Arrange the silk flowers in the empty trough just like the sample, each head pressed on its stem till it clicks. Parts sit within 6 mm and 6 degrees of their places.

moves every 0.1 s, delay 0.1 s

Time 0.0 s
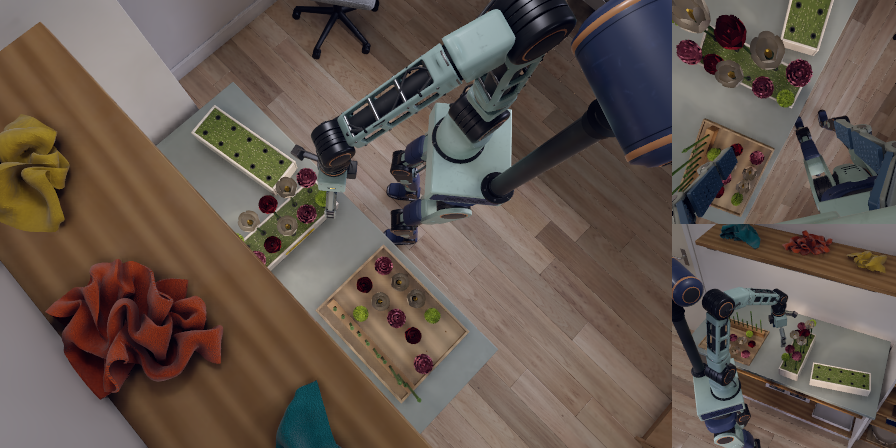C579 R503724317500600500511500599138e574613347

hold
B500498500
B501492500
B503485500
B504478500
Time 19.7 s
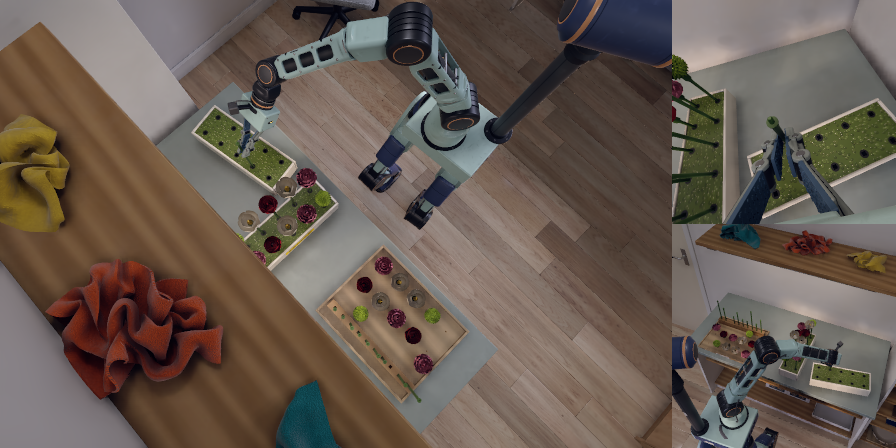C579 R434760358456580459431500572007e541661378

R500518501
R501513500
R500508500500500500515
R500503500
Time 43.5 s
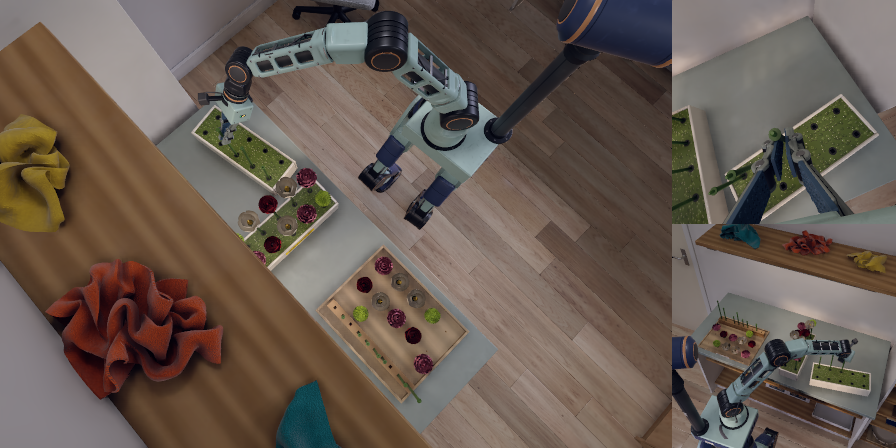C579 R420758367460588474445500584007e531669380

R500509500
R500517500
R500521500
R500518501
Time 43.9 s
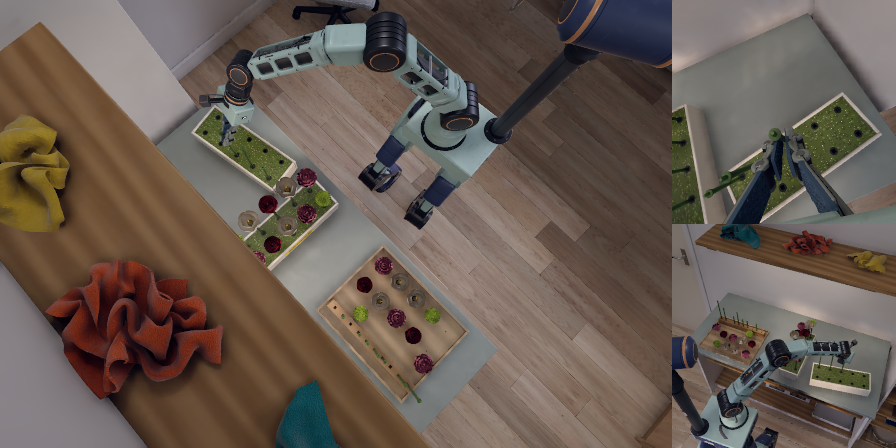C579 R420760367460588474445500584007e530670380

R500513501
R500507500500500500515
R500503500
hold
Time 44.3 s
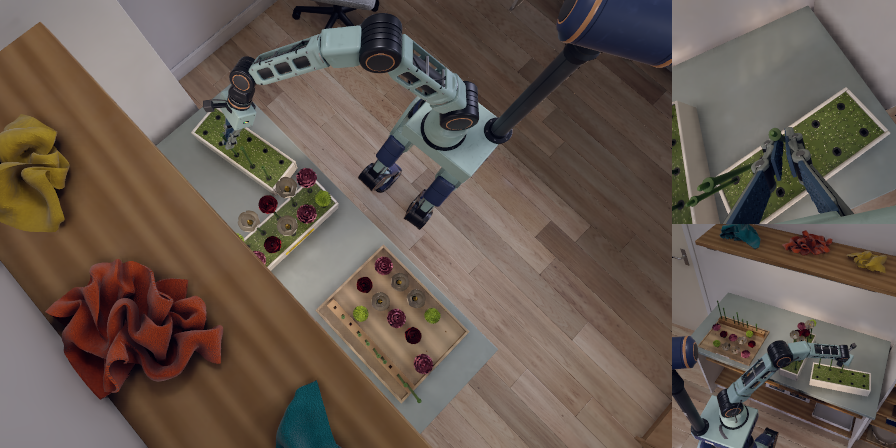C579 R420767368460588474445500584007e528671381

hold
hold
hold
R506494504
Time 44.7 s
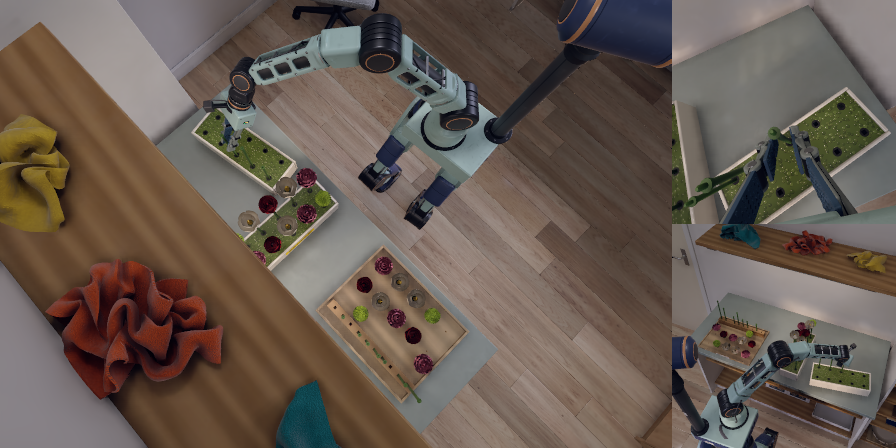C579 R420768368460588474445500583022e528671381

R512486507
R519477510500499500500
R524473509500497500500
R528468501500495500500
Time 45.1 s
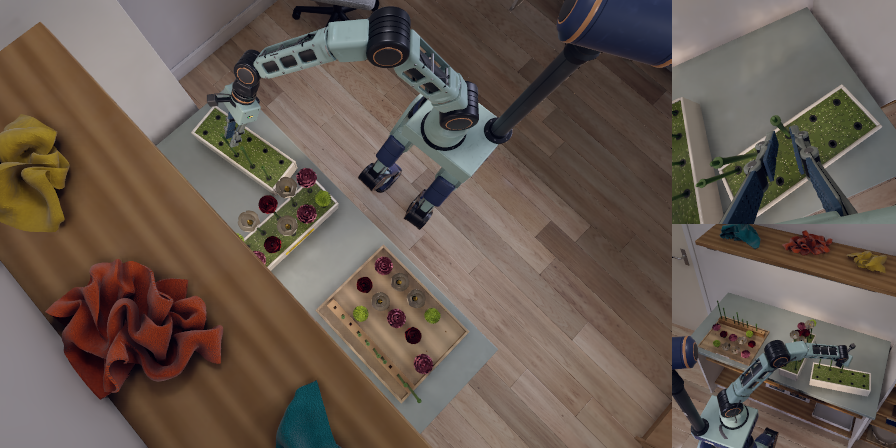C579 R423764370460588474445500583022e533667382

R531464492500494500500
R532463482500494499500
R531465475500494499500
R529468468500493499500
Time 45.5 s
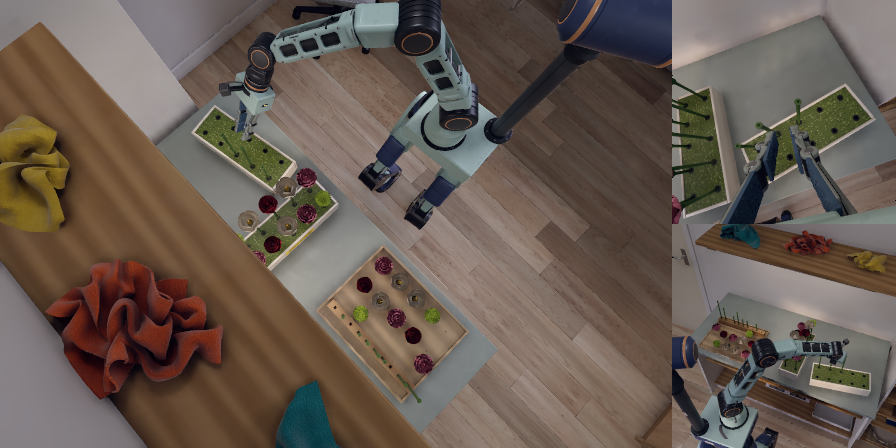C579 R436749369461588471439499579022e547657382

R527472465500492500500
R526476462499493500500
R526477459499493499500
R525481457500492499500
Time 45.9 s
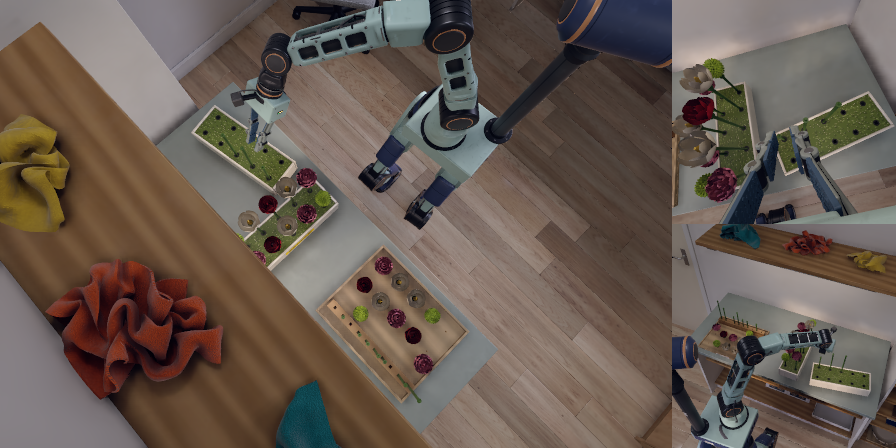C579 R450734352465587466430499572022e559651378

R523485456500492500500
R524489454500492500500
R524492455500491500500
R524496454499491499500
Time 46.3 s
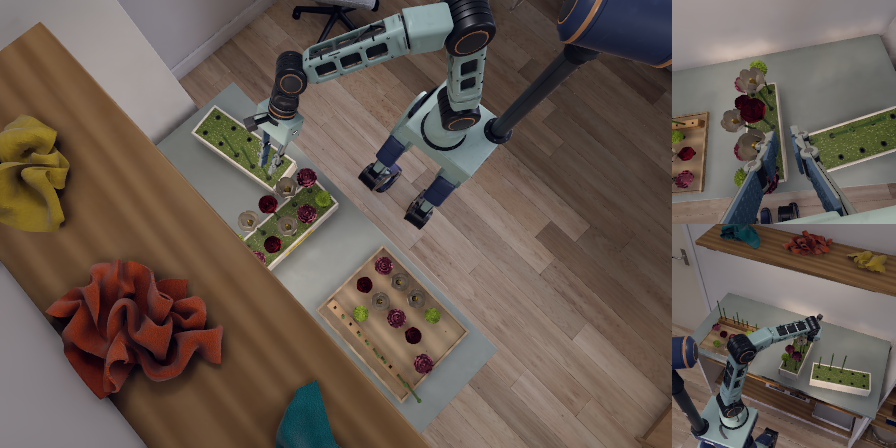C579 R460727333469588463422499563022e566649375

R524500453499491499500
R524504452499491500500
R524507453500491500500
R524511455500491500500
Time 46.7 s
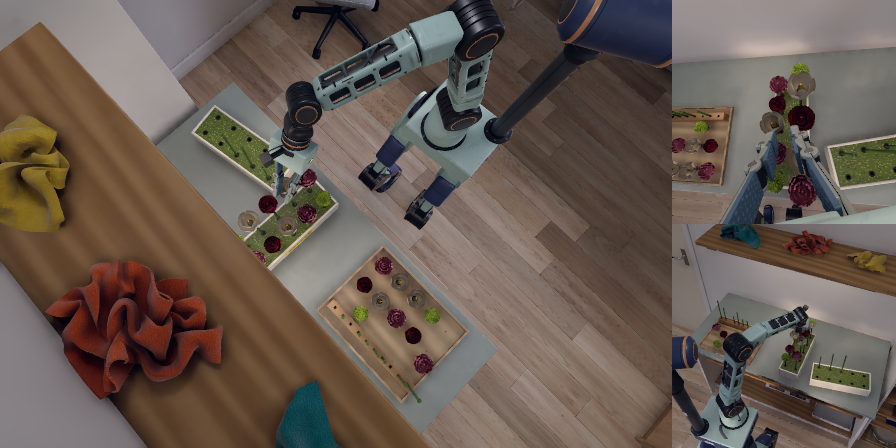C579 R471727312475587459415500552022e568649372

R524514455499491500500
R525517456499491500500
R525518457499491500500
R524520459499491500500
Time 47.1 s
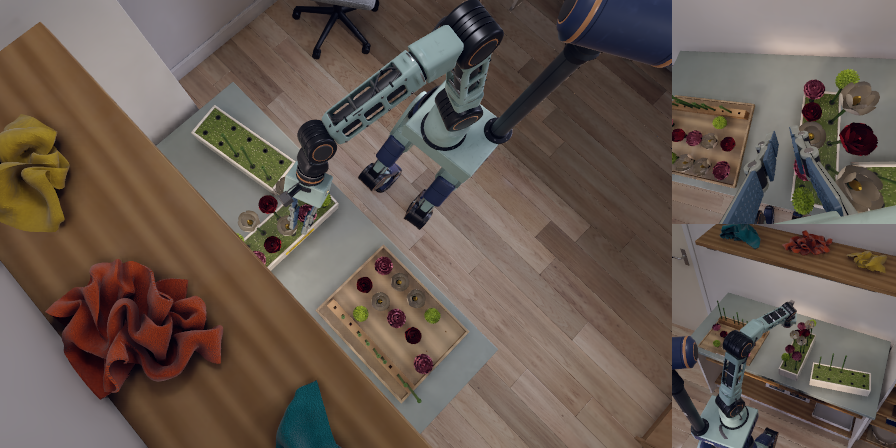C579 R480732295480587456409500542022e567650368

R526522459499491500500
R526523460500491500500
R526523461500492500500
R525523461499492500500
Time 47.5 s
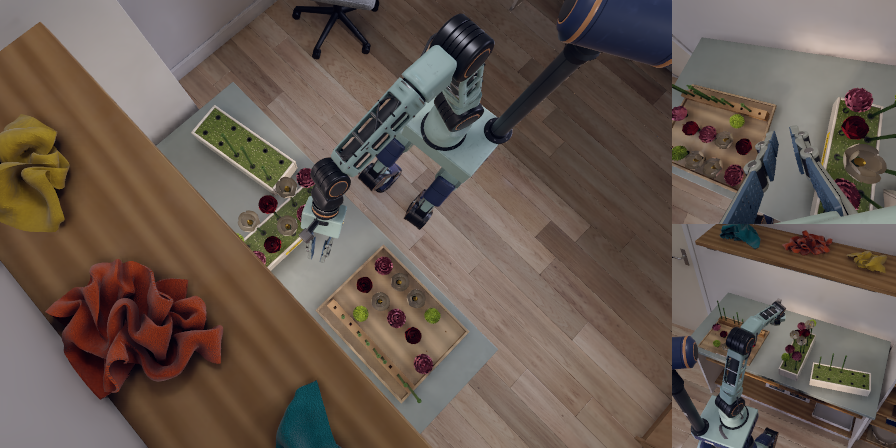C579 R492743274487587453404500527022e562652363

R526523461499492500500
R526523462499492500500
R527524461499492500500
R525524461499493500500
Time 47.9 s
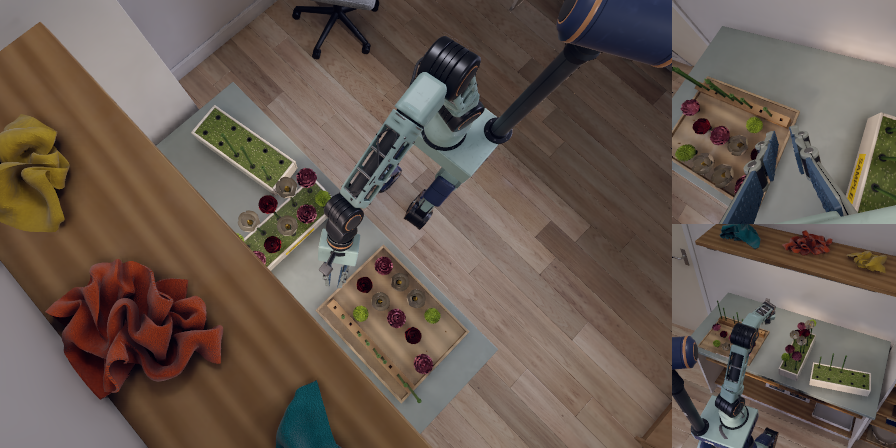C579 R503753257493587451401500515022e557656354

R524525461499493500500
R523527462500493500500
R521528463500493500500
R517529466499494500500
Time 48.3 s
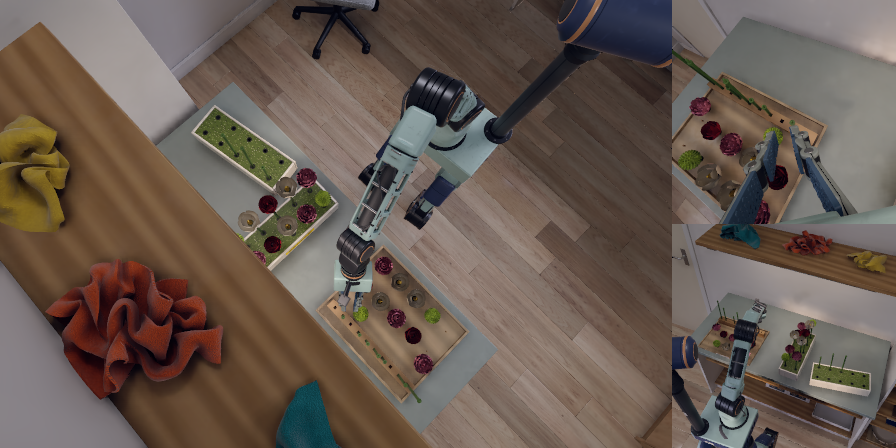C579 R513763242498587451400500505022e552663342

R512529471499495500500
R507523480499496500500
R503516488
R500508495499499500500
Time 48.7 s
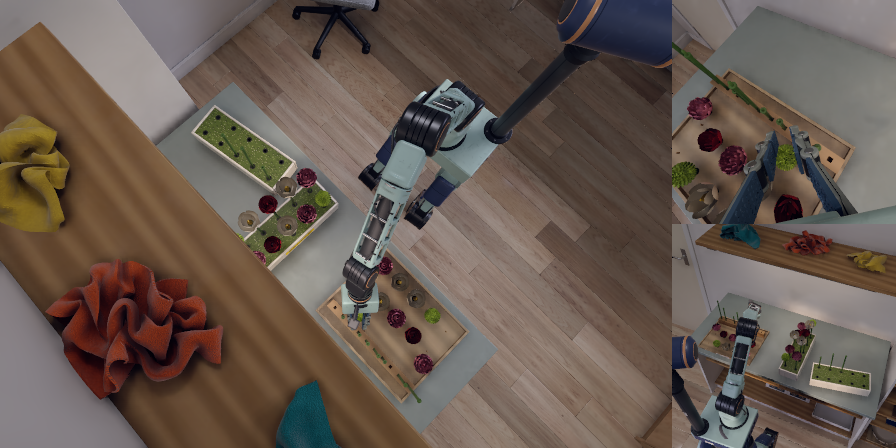C579 R519776228502587451400500496022e548672331

hold
hold
hold
R501506497
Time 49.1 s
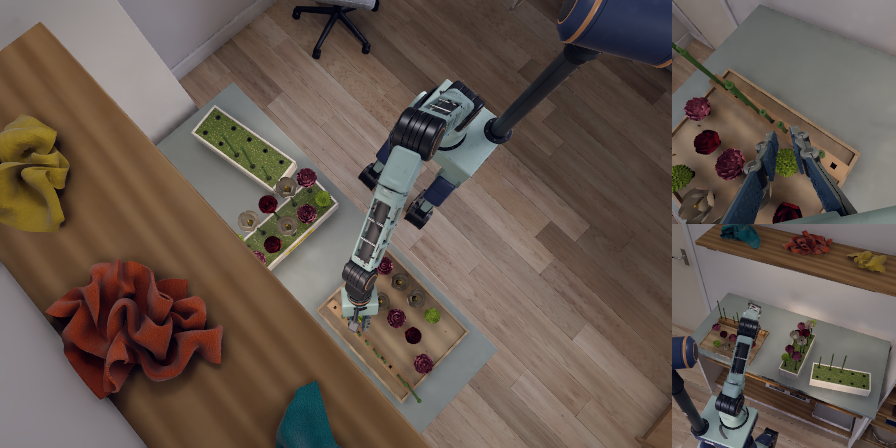C579 R520779226503587450400500495022e547674330

R501513493
R501518490
R501519490
R501516491
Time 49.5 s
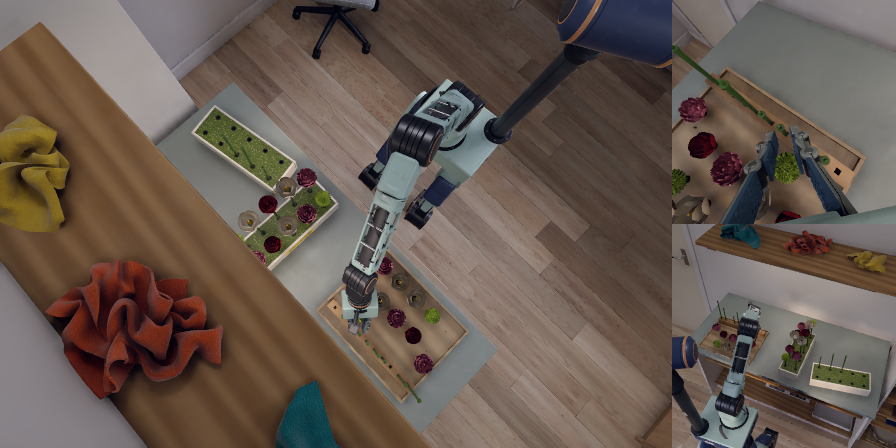C579 R520782224503587450400500495022e546677327

R500511494
R500505497
hold
hold
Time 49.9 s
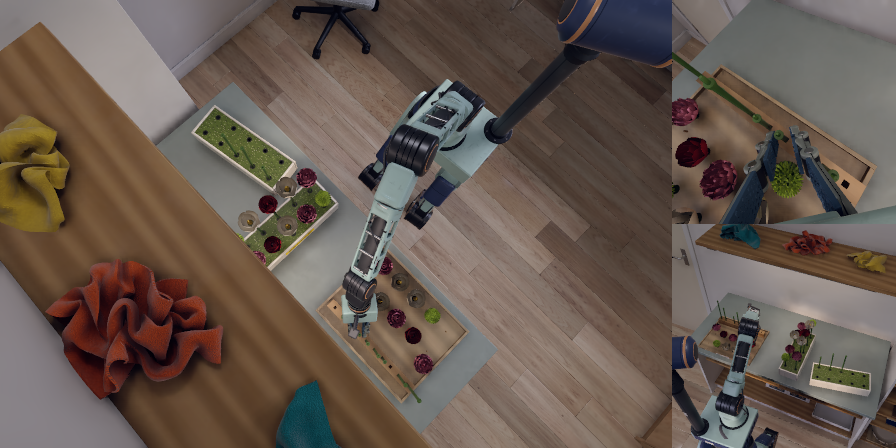C579 R520788220503587450400500495022e545681324

R500500500500500500478
hold
hold
hold
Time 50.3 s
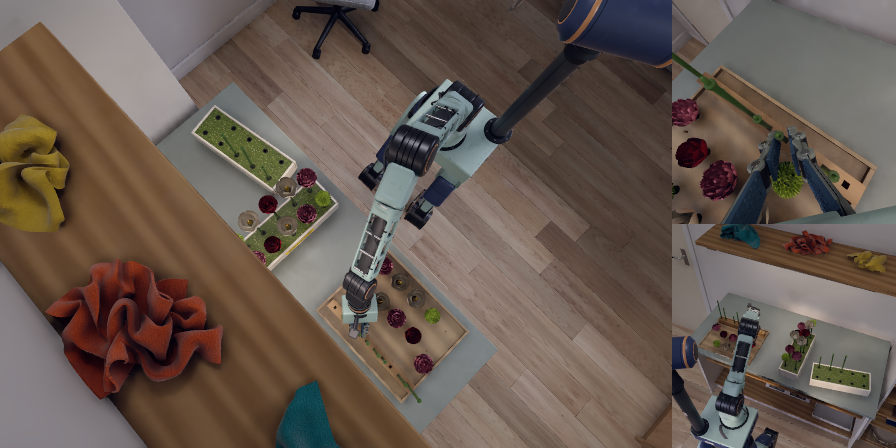C579 R520788220503587450400500495015e545681324

hold
hold
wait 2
R500491500
R500481500
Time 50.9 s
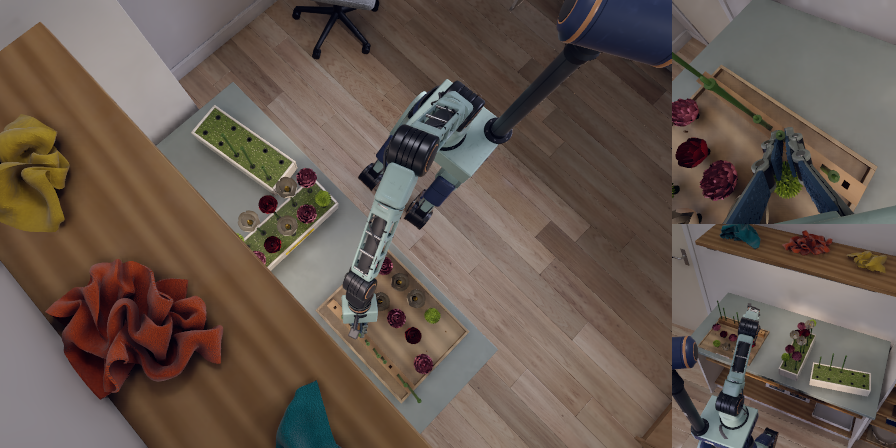C579 R520788220503587450400500495007e545681324

R500472500
R500471501
R498473509
R495478520
